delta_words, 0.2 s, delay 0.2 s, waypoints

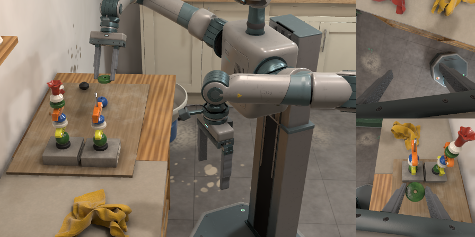R -278 885 1735, -10 85 -51, -98 0 20, 52. L 96 870 1139, 0 100 0, -38 0 92, 128. Base. Camera 2018, 0 52 85, 100 0 0

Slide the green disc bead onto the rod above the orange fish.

R left 7 up 60 near 100 cw 14 close 10 L right 0 tipaway 0 B500500500
